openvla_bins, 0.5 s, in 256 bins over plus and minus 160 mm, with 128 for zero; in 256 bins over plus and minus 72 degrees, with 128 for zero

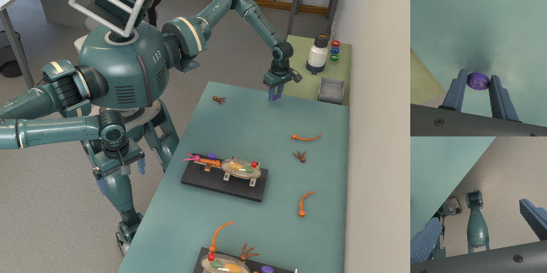R -231 122 1074, -2 71 70, -79 42 -44, 110. L 282 -162 1549, -1 71 70, -84 38 -39, 31. Base. Camera 1014, 1 -71 -71

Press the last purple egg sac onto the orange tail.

128 128 128 128 128 128 255 75 161 52 128 143 142 46 128 128 128
